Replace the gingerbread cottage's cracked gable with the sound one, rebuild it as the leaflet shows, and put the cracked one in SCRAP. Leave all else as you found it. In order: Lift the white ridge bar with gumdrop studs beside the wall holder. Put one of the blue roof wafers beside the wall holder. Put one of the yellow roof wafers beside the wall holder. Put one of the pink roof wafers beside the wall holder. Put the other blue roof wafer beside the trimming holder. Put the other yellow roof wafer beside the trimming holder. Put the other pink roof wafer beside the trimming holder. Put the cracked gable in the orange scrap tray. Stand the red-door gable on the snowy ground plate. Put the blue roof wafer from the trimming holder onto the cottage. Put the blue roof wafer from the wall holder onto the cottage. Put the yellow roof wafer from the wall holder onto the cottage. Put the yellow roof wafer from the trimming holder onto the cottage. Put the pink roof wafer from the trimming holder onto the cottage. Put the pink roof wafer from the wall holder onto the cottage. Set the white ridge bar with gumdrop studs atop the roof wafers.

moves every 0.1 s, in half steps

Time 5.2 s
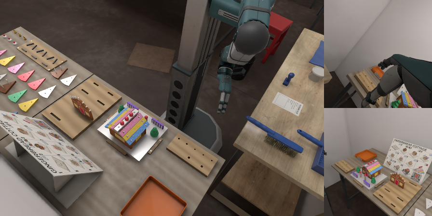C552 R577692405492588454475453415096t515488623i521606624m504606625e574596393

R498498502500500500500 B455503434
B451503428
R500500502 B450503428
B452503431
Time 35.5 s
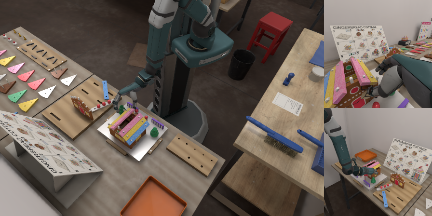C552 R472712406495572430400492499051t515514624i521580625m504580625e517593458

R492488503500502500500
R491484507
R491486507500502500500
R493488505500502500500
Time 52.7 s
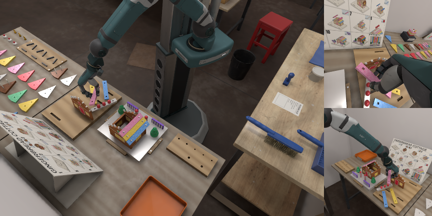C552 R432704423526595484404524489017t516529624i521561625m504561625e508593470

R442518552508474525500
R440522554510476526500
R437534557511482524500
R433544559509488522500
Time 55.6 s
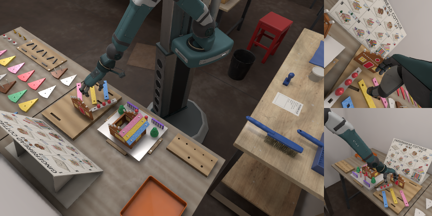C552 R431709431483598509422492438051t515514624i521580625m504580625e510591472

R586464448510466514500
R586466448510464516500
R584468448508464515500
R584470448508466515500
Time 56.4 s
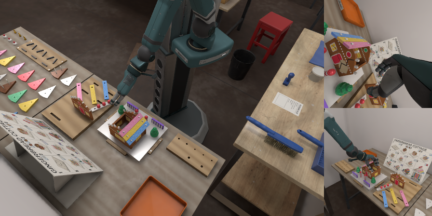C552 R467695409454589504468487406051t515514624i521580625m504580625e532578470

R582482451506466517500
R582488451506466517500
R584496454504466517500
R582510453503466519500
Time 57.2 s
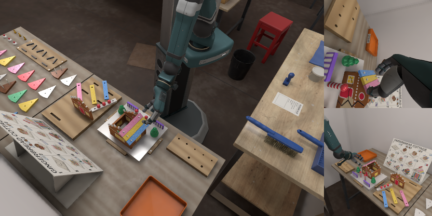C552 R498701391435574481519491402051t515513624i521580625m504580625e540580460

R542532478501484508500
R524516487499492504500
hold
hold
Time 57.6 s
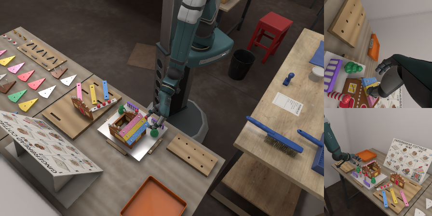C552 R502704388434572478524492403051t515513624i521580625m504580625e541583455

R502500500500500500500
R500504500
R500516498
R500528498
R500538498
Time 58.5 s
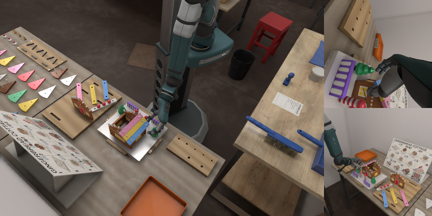C552 R501715387434571477524492403051t515513624i521580625m504580625e536591446

R488504482
R496494485
R503488490500498500500
R509484495
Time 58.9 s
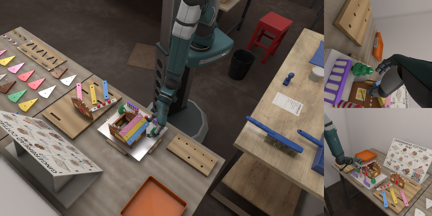C552 R500715384434571477525492403051t515513624i521580625m504580625e536592445

R509484495500498500500
R509488495500498500500
R507490495
R505494497
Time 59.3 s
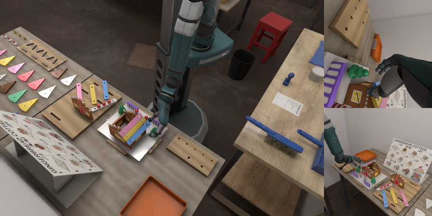C552 R502712383434571476526492404051t515513624i521580625m504580625e538589447

hold
R505504497500498500500
R507506497
hold
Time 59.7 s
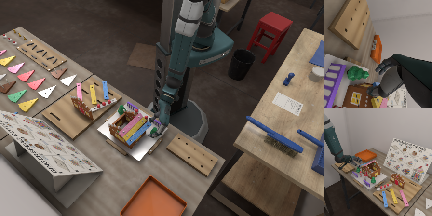C552 R503712382434571476527492404051t515513624i521580625m504580625e538590446

R500504500
R498506502
R497506504
R504504513
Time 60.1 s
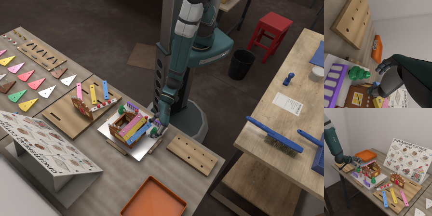C552 R503713383434571476527492404051t515513624i521580625m504580625e537591446

R513500520
R520484513500496500500
R524468500502494500500t500506500i500494500m500494500
R520466489512494498500i500490500m500490500
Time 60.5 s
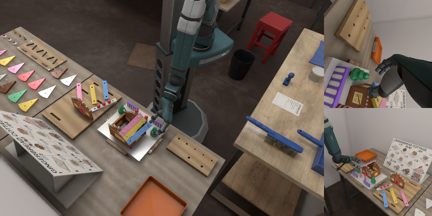C552 R506710385435571475529492405049t515514624i521579625m504579625e540587448

R510470485523492495500i500495500m500495500
R500480486531494494500t500504500i500495500m500495500
R492490489535494493500t500504500
R487496490538494491500t500504500
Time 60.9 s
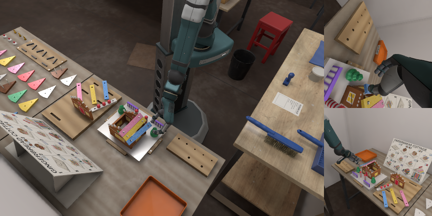C552 R507706383439578487534511407035t516521624i521571625m504571625e543582454

R487498490538494491500i500498500
R487500490536494491500t500510498i500493499m500496499
R489500492536494491500t500503500i500498500m500499500
R487500492536492489500t500499500i500502500m500501500
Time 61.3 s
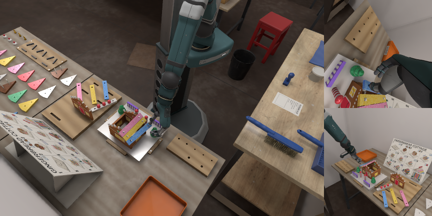C552 R504706381444583506540533414024t516528624i521566625m504568625e542584453

R487500490536492489500
R487500490536492487500
R487500490536492487500
R487502492536492487500
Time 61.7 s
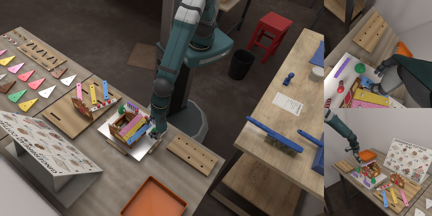C552 R502706380450583525548550428031t515524624i521570625m504570625e539589446

R487502492534492487500
R487502492532492487500
R489500494528492488500
R490500497520494491500
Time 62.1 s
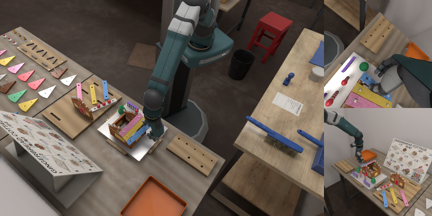C552 R500706379456580539557559443031t515524624i521570625m504570625e535599438

R494500497513498494500
hold
hold
R500500500500500500500
hold
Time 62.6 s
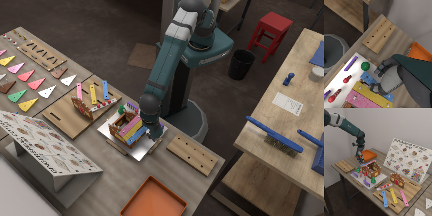C552 R499706379458579545560562449031t515524624i521570625m504570625e533602436

R498502502
R493512505
R488520510498500502500
R488520510
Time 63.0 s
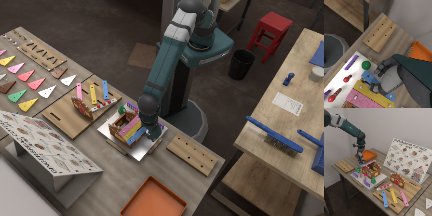C552 R497708380458579545560561448031t515524624i521570625m504570625e532602436

R493516507
R495508503
hold
Rt500504500i500496500m500496500
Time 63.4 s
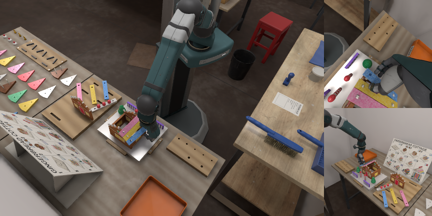C552 R496710381458579544560561448031t516524624i521570625m504570625e532603436

hold
Ri500496500m500496500
R500502500t499504500i500496500m500496500
Ri500496500m500496500
Rt500504500i500496500m500496500
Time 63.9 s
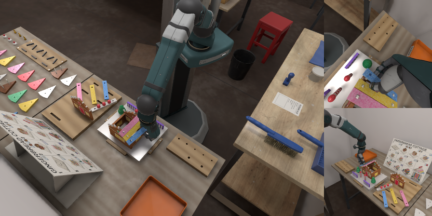C552 R496710381458579544560561448022t515527624i521564625m504565625e532603436

Rt499500500i500495500m500496500
Rt500504499i500498499m500499500
Rt501511497i499495498m500498499
Rt502518495i499492497m500497498
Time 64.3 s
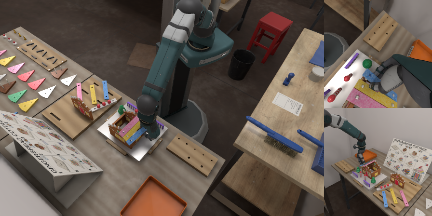C552 R496710381458579544560561448019t515528624i521562625m504563625e532603436

Rt502518495i499491497m500496498
Rt501517495i500490497m500495498
hold
hold
R500498502500494500500
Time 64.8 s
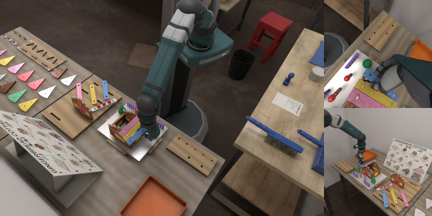C552 R496710381458579544560561448018t515530624i521562625m504563625e532603436

R499494504500490500500
R499494504498488502500
R500494502496490501500
R502494500493492503500
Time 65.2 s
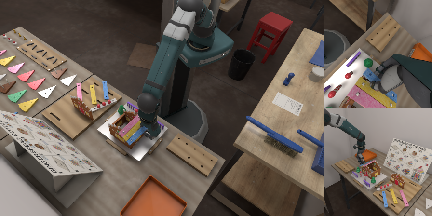C552 R496709381454579540563561452018t515530624i521562625m504563625e532601437

R506492499493494503500
R511484496496496501500
R511478492
R509484495
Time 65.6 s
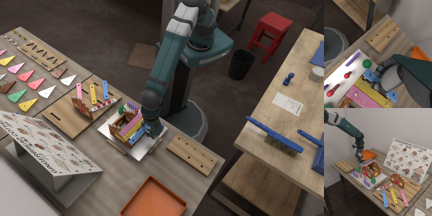C552 R498706380452580536564560452018t515530624i521562625m504563625e534598439

hold
hold
hold
R510504499496506501500
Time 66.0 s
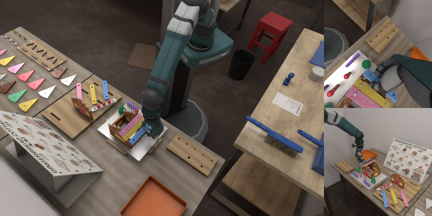C552 R498706380452580536563560451018t515530624i521562625m504563625e534598439

R522508499492514503500
R536510499487524504500
R544512500483530504500
R549514499479532503500
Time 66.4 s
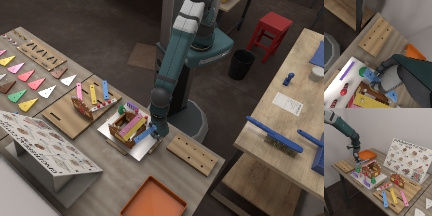C552 R505708380455582536553557437018t515530624i521562625m504563625e538594441

R551514499480534501500
R551514499480534499500
R550514501478532499500
R550516501478530497500
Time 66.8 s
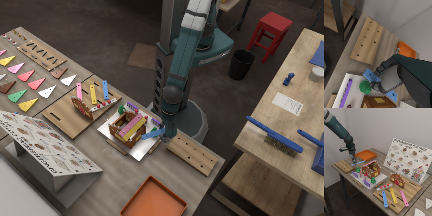C552 R517712380465588532533544417018t515530624i521562625m504563625e543590444

R550514501477532495500
R550516501477532493500
R552514502477530491500
R550514501477528491500
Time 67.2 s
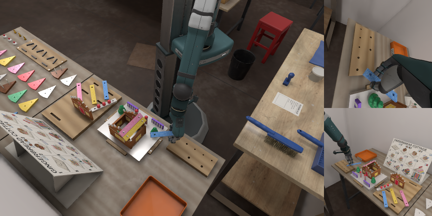C552 R528715380476594524514528405018t515530624i521562625m504563625e547587446

R550514501477528489500m501494498
R550516501476528486500
R550516501476528484500
R550516503476526482500
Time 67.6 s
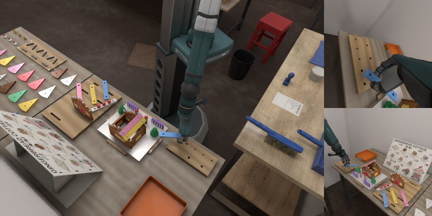C552 R539718380490599511495510401018t515530624i522562625m505563625e550587446

R548518503478524483500
R536528503484518486500
R524538501489512490500
R512538500493506495500
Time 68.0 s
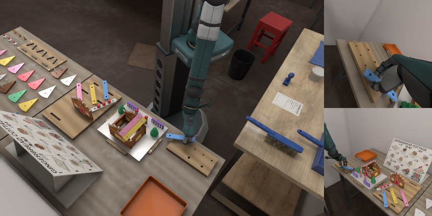C552 R545725380499600501484500401018t515530624i522562625m505563625e552590442

R506530501t501512497i499492497m500495498
Rt500504499i500497499m500498499
R500504500t500499500i500501500m500501500
Rt500497500i500503500m500503500
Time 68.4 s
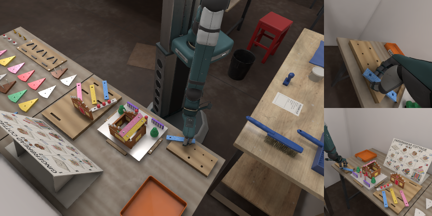C552 R546728380500600500484499401020t515528624i522563625m505564625e552593439

R500500500t500496500i500505500m500505500
Rt500495500i500507500m500506500
Rt500497500i500505500
hold
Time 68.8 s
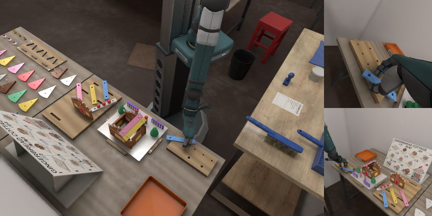C552 R546728380500600500484500401031t515524624i521570625m505570625e552593439

hold
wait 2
R498480500t500490500i500510500m500510500
R492460503499498504500
R468452510496492514500
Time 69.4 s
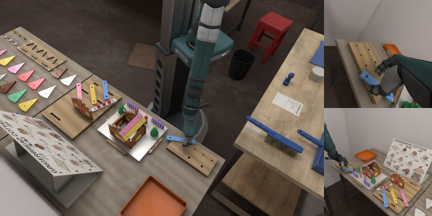C552 R545724380499600499484499401046t515517624i522577625m504578626e552590442

R445458514493486523500
R433462516490484529500
R429466518491484531500
R428468520493486531500
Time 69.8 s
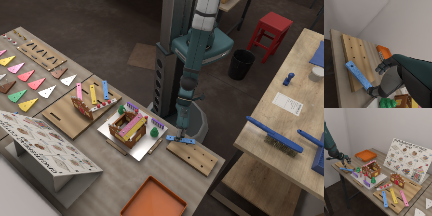C552 R534716383483598493495492400051t515514624i522580625m504580625e549585449

R426470520493486533500
R428470520495486536500
R429470518495488536500
R428472520497490534500
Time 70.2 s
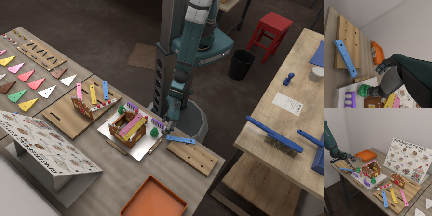C552 R517708387458589485509487401051t515514624i522580625m504580625e545582454

R429472518499490534500
R433472516499490534500
R441476516499492532500
R454482513500496524500
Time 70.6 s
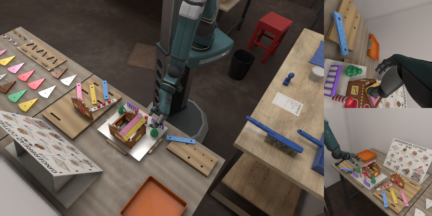C552 R502702390438576481519490402051t515514624i522580625m504580625e542581458

R466488509502498516500
R483494506
R493498503499500504500
hold
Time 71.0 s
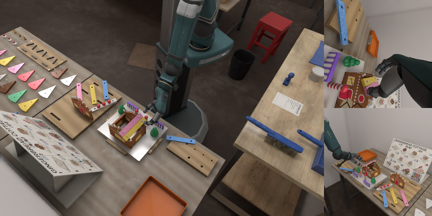C552 R498700391433572480521492402051t515514624i522580625m504580625e540581459

hold
R500516500
R498530500
R498540498
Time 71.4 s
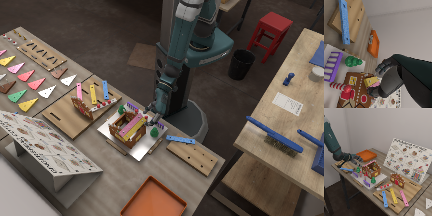C552 R498703391433571480521492402051t515514624i522580625m504580625e539583456

R498542498
R497536495
R493528491
R490516484
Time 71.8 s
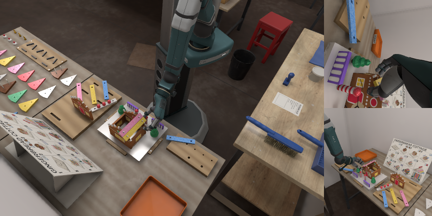C552 R497710390433571480520492402051t515514624i522580625m504580625e535588449

R488504482
R496494485
R505488491
R509486495500498498500
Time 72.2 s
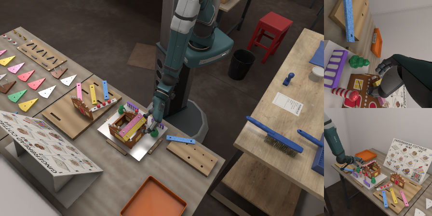C552 R496711387433571480521492403051t515514624i522580625m504580625e535589449

R509486495
R507488495500498500500
R507490497
R504494499
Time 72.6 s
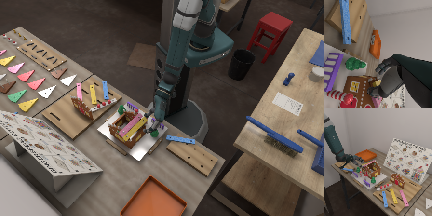C552 R497708386434572479522492403051t515514624i522580625m504580625e537587451

R502498498500498500500
R505502497
R507504495
R505504497
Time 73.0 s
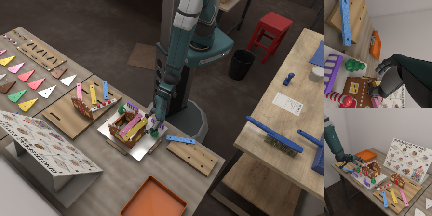C552 R498708385434572479523492403051t515514624i522580625m504580625e537587450

R500504500
R498506502
R497506504
R504504513
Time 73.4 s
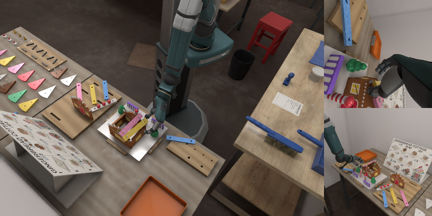C552 R498709385434572479523492403051t515514624i522580625m504580625e537588449

R513500522
R522484513500496500500
R525470498502494500500t500506500i500494500m500494500
R518464488512492498500i500490500m500490500
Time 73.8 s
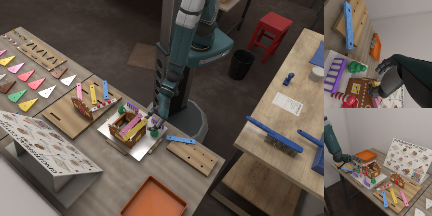C552 R501707388434572478524492403051t515514624i522580625m504580625e539585452

R510470485523492495500i500495500m500495500
R500480486529492494500t500504500i500495500m500495500
R494492489535494493500t500503500
R489498490538494491500t500503500
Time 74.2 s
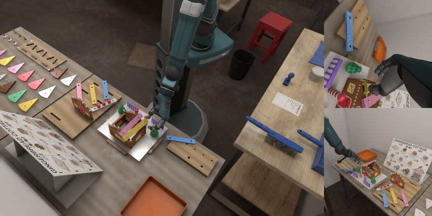C552 R503703386437577487530508405036t515520624i521571625m505572626e543580458

R487498490538494489500
R487498492538492489500t501510498i499494499m500496499
R487498492536492489500t500503500i500498500m500499500
R489500490536492489500t501508499i500495499m500497499
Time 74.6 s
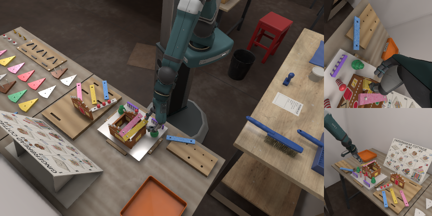C552 R500702384444582508537534413025t515527623i521566625m505568625e542582456

R487500490536490489500t500496501i500503501m500502500
R487500492536490487500
R487502492534490487500
R487502492534490487500
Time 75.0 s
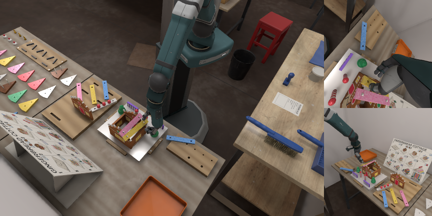C552 R498702383450583526547551428030t515524624i521569626m505570625e538587449

R487502492535490485500
R487500492533490485500
R489500494528492486500
R492502497520494491500
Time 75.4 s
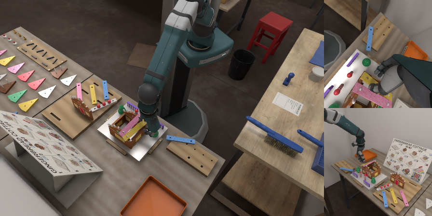C552 R495702382456580540557560443031t515524624i521569626m505570625e533597441

R496502497511496494500
R498500498
R500500500502500498500
hold
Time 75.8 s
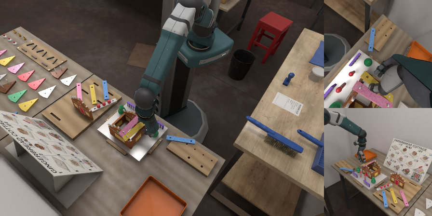C552 R495703382458579545561561449031t515524624i521569626m505570625e532600439

hold
R495510505498502502500
R488520510495502503500
R488522510
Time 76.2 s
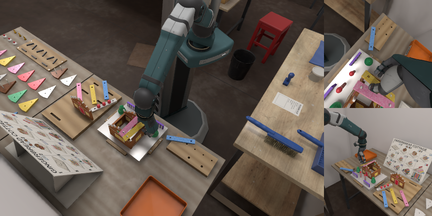C552 R493705383458579544560561448031t515524624i521569626m505570625e531600439

R493516507
R495508503
hold
hold
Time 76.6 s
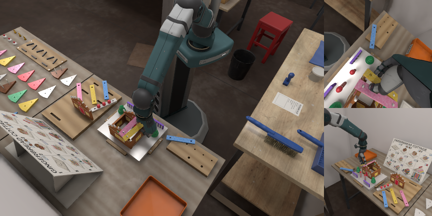C552 R492707384458579544559561448031t515524624i521569626m505570625e530600439

Rt500505500i500494500m500496500
hold
Rt500505500i500493499m500496500
Rt500505500i500493499m500496500
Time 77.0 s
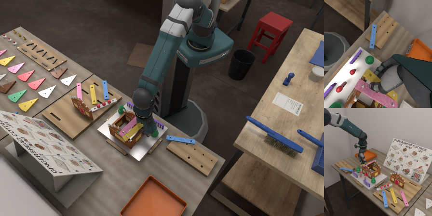C552 R492707384458579544559561447022t515527625i521563625m505566625e530600439

R500502500500500500500i500494500m500496500
Rt499500500i500501500m500496500
Ri500501499m500495500
Rt500500499i500501499m500498500
